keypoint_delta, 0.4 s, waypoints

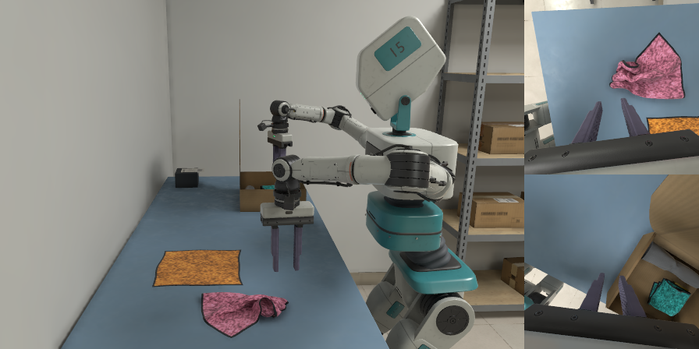R 70 435 1796, 0 100 0, -42 0 91, 33. L 64 514 1109, 0 100 0, -99 0 -15, 43. Base. Camera 611, 0 24 97, 100 0 0

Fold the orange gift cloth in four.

R484511387510499510489500485 L470503523505501501493501497 B500500500
